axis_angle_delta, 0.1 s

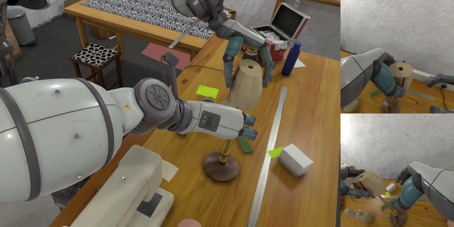R 707 -127 1166, 20 73 -65, 97 -26 0, 64, tips 21 16 153, 30 100 154, 6 100 154. L 749 4 1189, 18 -61 -77, -96 -27 -1, 73, tips 22 -10 154, 30 -101 155, 6 -104 155. Base. Camera 657 -584 1602, -14 70 -70, 97 23 3

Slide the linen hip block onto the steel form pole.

right position: 0.0 0.0 0.0; gripper: 6.4; thumb: 0.0 0.0 0.0; index: 0.0 0.0 0.0
left position: 0.0 0.0 -2.5; rotation: -0.54 0.24 0.81 0.1; gripper: 5.8; thumb: 0.2 -2.0 -0.1; index: 0.0 1.4 -0.1; middle: 0.0 0.5 0.0
base: 0.0 0.0 0.0
